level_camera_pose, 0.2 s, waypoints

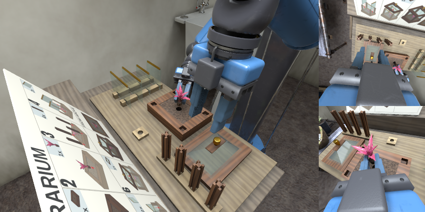R 71 433 522, -32 46 -83, -93 -1 36, 19. L 84 239 237, -12 99 -9, -62 0 78, 42. Base. Camera 540, -1 67 75, 100 2 0
R518608380468546417407499536019 L521560309488599491438500578042 B500500500

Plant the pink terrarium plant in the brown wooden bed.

R518610382467543416407500537000
